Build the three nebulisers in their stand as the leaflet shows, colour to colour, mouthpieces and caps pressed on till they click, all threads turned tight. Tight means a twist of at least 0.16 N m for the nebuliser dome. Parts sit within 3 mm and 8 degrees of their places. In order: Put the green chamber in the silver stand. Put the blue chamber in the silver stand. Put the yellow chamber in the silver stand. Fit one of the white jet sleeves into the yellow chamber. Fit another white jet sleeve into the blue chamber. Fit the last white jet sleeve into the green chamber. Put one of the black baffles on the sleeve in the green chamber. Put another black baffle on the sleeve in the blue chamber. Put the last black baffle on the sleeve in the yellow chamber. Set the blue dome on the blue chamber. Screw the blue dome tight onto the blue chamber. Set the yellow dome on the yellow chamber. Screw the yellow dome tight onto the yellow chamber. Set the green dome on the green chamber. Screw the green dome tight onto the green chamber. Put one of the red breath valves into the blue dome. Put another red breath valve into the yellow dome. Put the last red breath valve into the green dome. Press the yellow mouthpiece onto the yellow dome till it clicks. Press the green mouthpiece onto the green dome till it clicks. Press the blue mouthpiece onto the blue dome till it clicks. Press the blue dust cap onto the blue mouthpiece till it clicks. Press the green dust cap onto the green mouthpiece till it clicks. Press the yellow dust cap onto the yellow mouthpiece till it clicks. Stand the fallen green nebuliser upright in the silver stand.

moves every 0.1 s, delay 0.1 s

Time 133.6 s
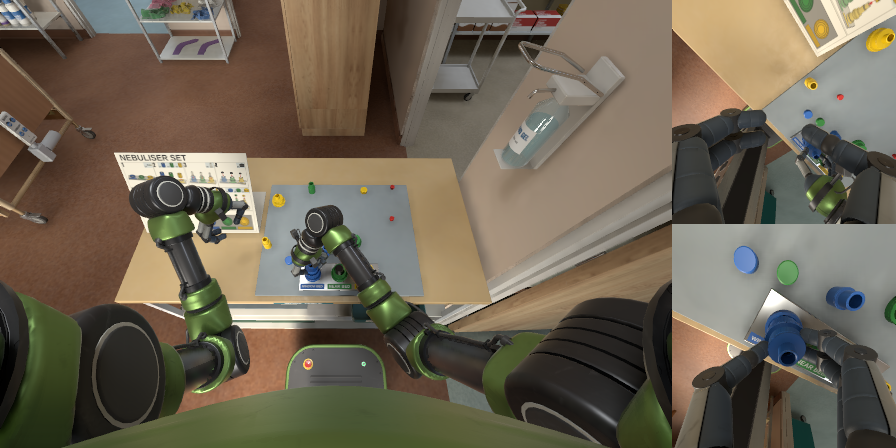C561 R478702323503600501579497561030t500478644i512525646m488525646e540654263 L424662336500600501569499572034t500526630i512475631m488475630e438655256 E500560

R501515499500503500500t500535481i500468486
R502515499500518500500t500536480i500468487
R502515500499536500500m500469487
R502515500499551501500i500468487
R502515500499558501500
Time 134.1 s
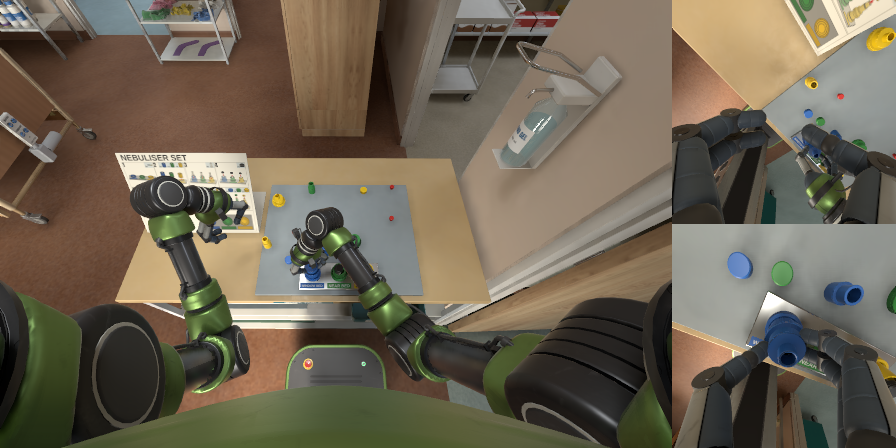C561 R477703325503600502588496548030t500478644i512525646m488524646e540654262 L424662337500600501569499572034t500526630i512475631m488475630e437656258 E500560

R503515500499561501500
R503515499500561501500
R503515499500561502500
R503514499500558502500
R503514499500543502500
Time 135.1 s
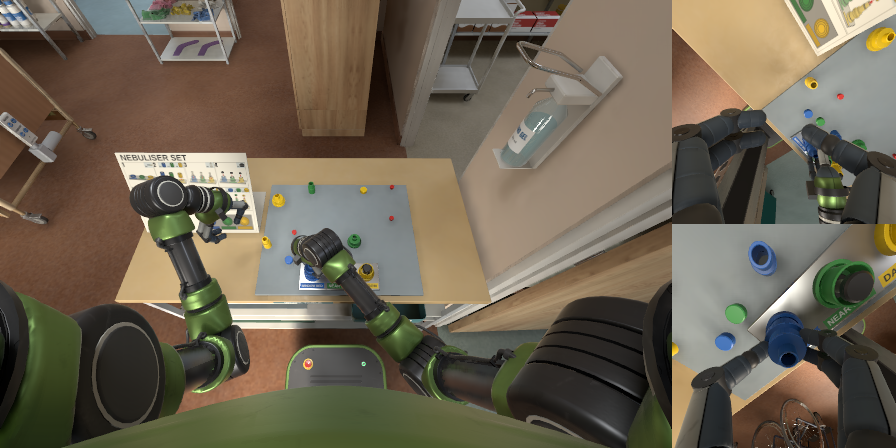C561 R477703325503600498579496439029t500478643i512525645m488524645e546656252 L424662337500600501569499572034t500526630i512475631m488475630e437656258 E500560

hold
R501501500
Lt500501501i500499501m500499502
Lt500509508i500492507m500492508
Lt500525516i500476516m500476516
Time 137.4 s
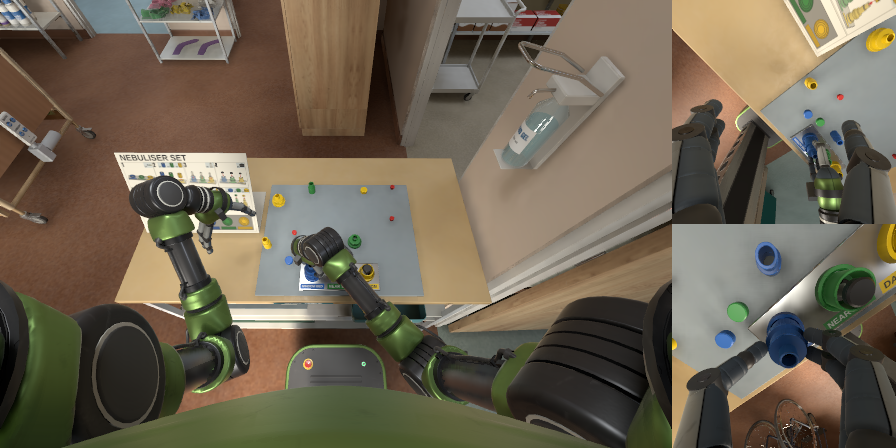C561 R477702325503600498582497442040t500473644i512530646m488530646e547656251 L424662336500600501569499572126t500574646i512427647m488427647e438655257 E500560

R522479502500501500500 L508499533500491500500t500489500i500511500m500511500
R542479505500502500500t500497501m500501501 L511502547500489500500t500489500i500511500m500511500
R559482507500503500500m500501501 L513505558500487500500t500489500i500511500m500511500
R568484508500503501500 L515506565501486500500t500489500i500511500m500511500
R572486508501503501500t500499500 L515507568501485500500t500490500i500511500m500511500
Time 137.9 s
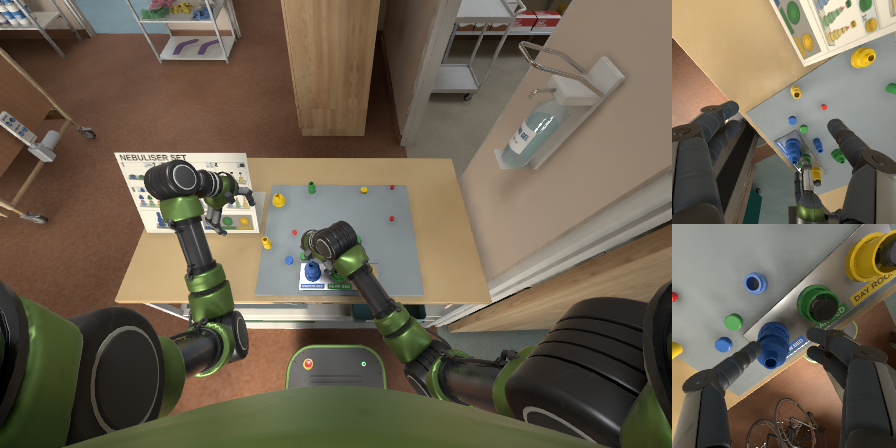C561 R488695326503600498581497441050t500466645i512533646m488533646e550656248 L427663350501600500560500580094t500556646i512445647m488445647e436654266 E500560

R573486508501503501500 L515507569501484501500t500489500i500511500m500511500
R574487508501504500500 L515507569501484501500t500489500i500511500m500511500
R574487508501504500500 L515507569501484500500t500489500i500511500m500512500
R574487508501504500500 L515507570501484500500t500489500i500512500m500512500
R573487509501504500500 L514508569501485500500t500488500i500512500m500512500
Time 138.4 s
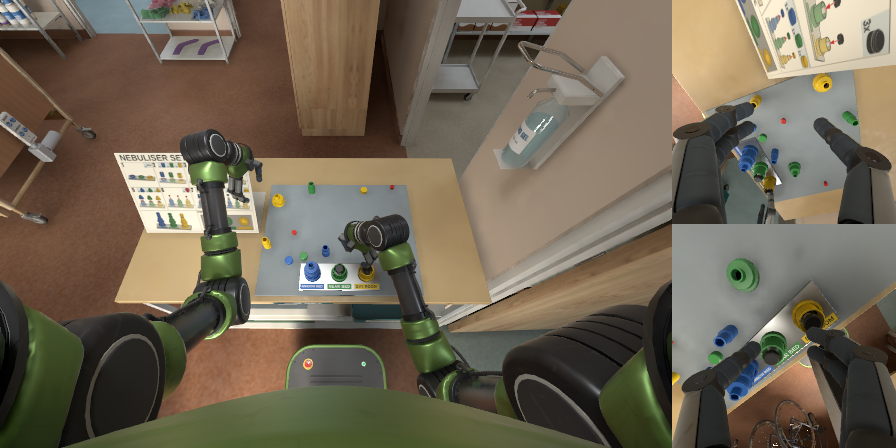C561 R516690330501600499578499437051t500465645i512533646m488533647e554657239 L432666377500600499542500591063t500541646i512461647m488461647e436647284 E500560

R573487509500505500500 L513507563501485500500i500507500m500507500
R573487508500505500500 L511507554502486501500t500495499i500503499m500504499
R573486508500504500500 L509506541502488501500t500496500i500504500m500504500
R572486508501504500500 L506506528502490500500t500497499i500503499m500502499
R567488507501504500500 L504504516501493500500t500494498i500505499m500504499
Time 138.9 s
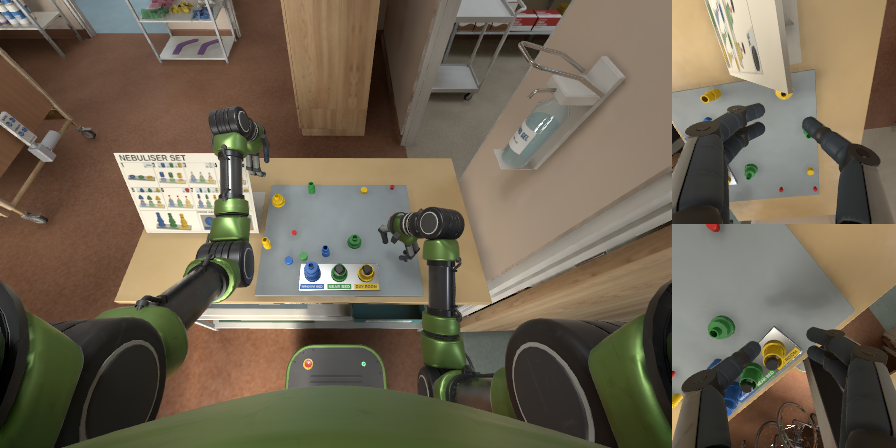C561 R545685333499600500574500433051t500465645i512533646m488533647e553657240 L437669401500600500523500597040t500529646i512471647m488472646e439637301 E500560

R560490506 L501502507t500499500i500501500m500501500
R546493505500503499500 Lt500496500i500502500m500503500
R533497503500503499500 Lt500501501i500500501m500500501
R519499501 Lt500498500i500502500m500502500
Lt500502500i500500501m500499500
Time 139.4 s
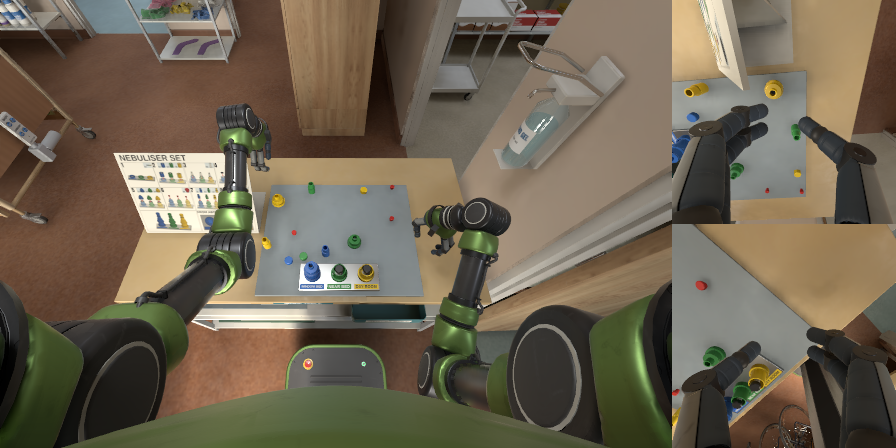C561 R567681336499600500571501429051t500465645i512533646m488533647e554656247 L438670405500600500517500599032t500525645i512475646m488475646e439634303 E500560

hold
hold
hold
Li500500499
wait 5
R499500500
hold
hold
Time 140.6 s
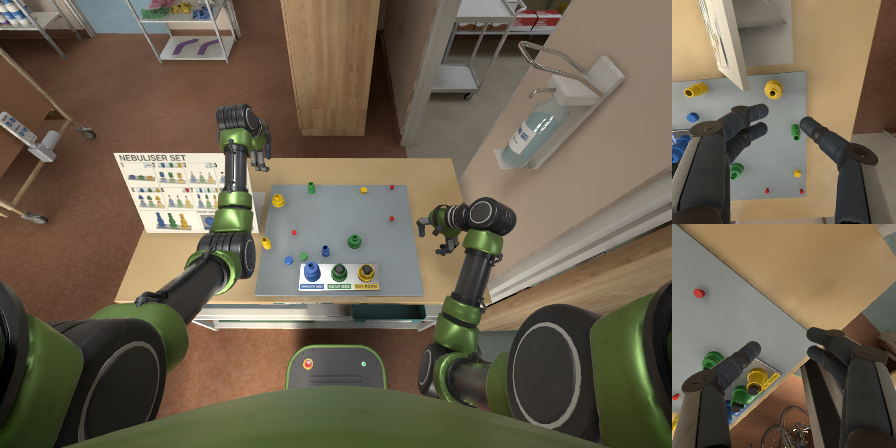C561 R569682337500600501570501428051t500465645i512533646m488533647e554656248 L438670405500600500517500599035t500526645i512475646m488474646e439634303 E500560

R500499499
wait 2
L496499499
L491499499
L485500499
L480500498
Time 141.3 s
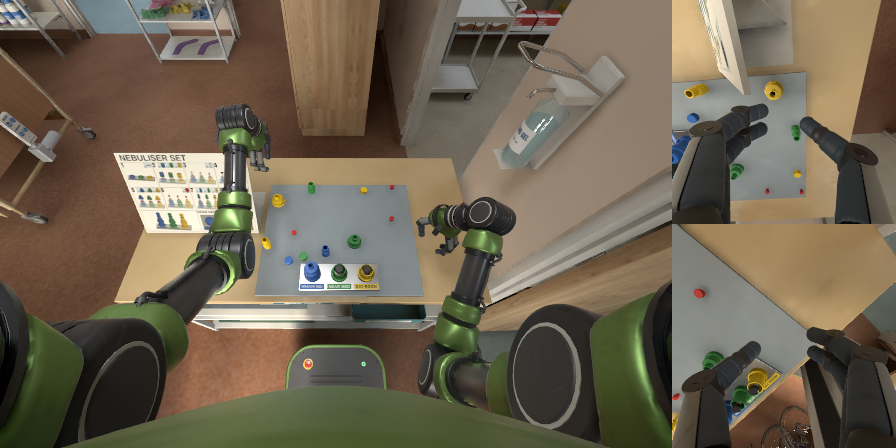C561 R569682337500600501570501428051t500465645i512533646m488533647e554656248 L437670405500600500517500599035t500526645i512475646m488474646e439634303 E500560

L478500498
L478500498
L479500498
L480500498
L483500498
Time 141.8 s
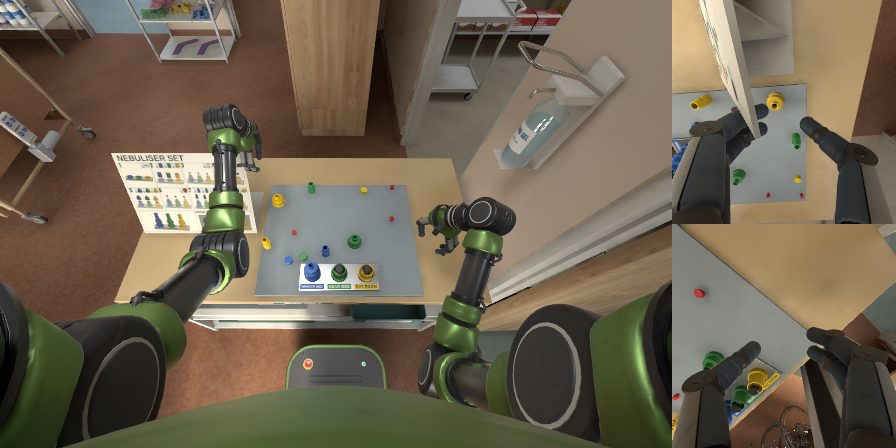C561 R569681337500600501570501428051t500465645i512533646m488533647e554656248 L429671405500600500517500599035t500526645i512475646m488474646e435634303 E500560

L485500498
L488500499i500500501
L491499499
L498499499
L505499499
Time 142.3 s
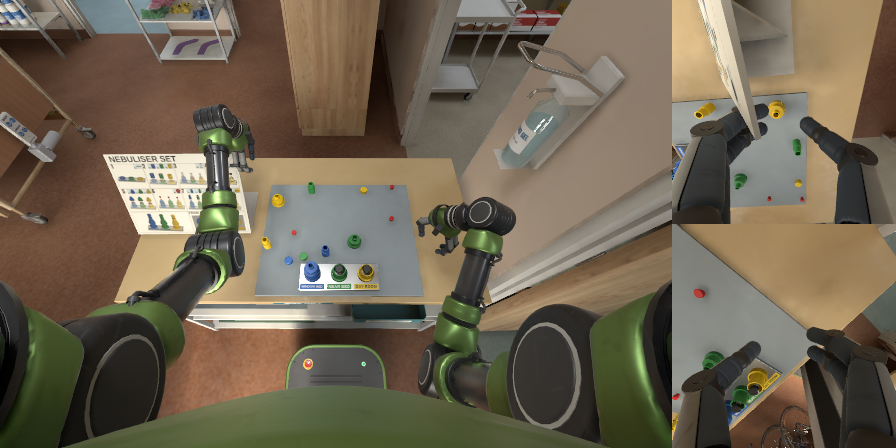C561 R569682337500600501570501428051t500465645i512533646m488533647e554656248 L423671405500600500517500599035t500526645i512475647m488474646e433634304 E500560

L510499499
L511499499
L508499498
hold
hold
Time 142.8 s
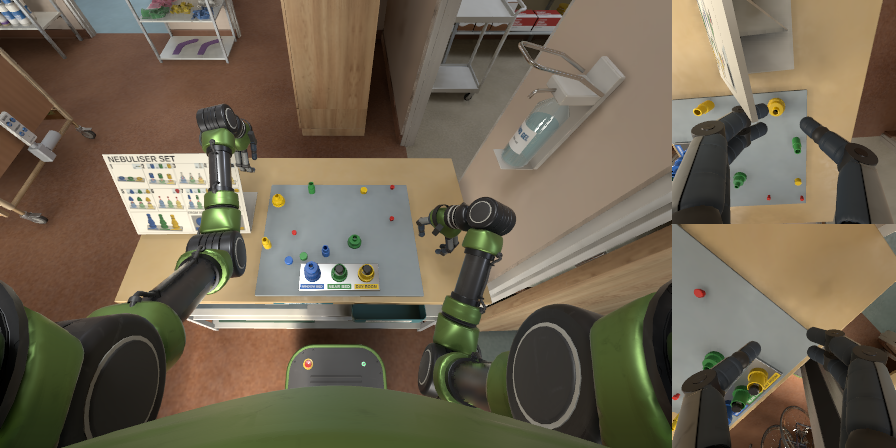C561 R569681337500600501570501428051t500465645i512533646m488533647e554656248 L426671405500600500517500599035t500526645i512475647m488474646e434634303 E500560

L501500499
hold
hold
hold
L507497502500504500500t500504500i500495499m500496500
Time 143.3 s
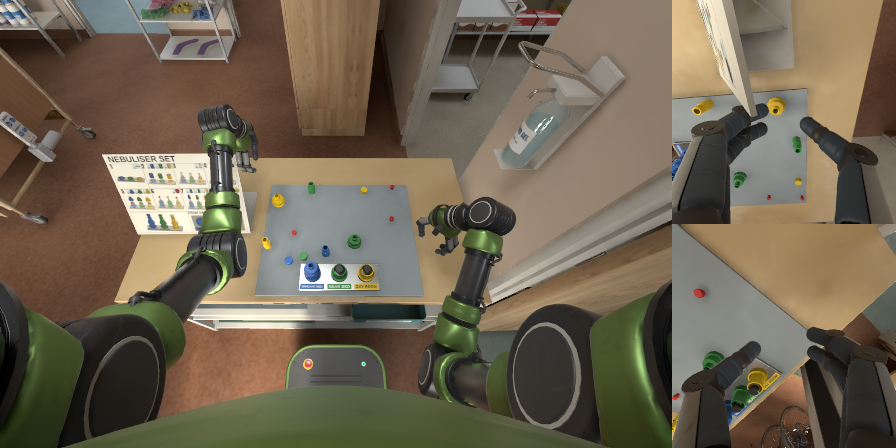C561 R569681337500600501570501428051t500465645i512533646m488533647e554656248 L427671405500600500517500599035t500526645i512475647m488474646e434634303 E500560

L515495505500508500500t500511500i500489499m500490500
L528498503500512500500m500490500
L537505498500515500500i500493500
L534523488499517501500
L525540480499519501500
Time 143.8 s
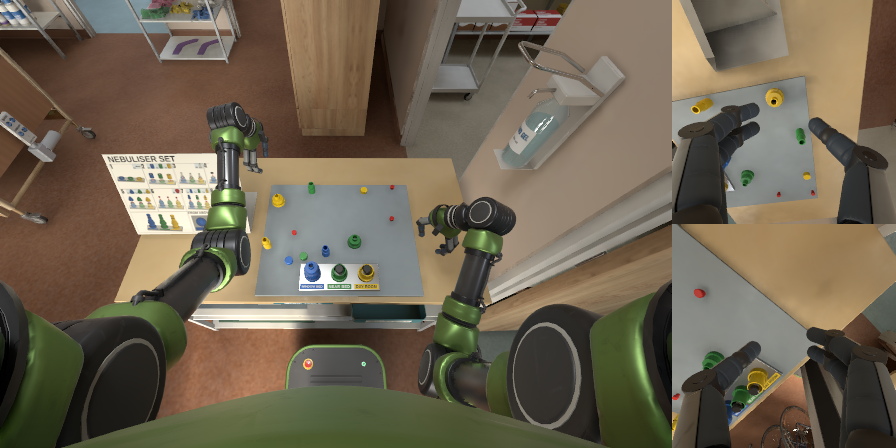C561 R569682337500600501570501428051t500465645i512533646m488533647e555656248 L435671406500600500530500595055t500537645i512465646m488465646e437633304 E500560

L514554479499520500500
L508560482499520500500
L504558488500519500500
L502551493500518500500
L501540496500516500500
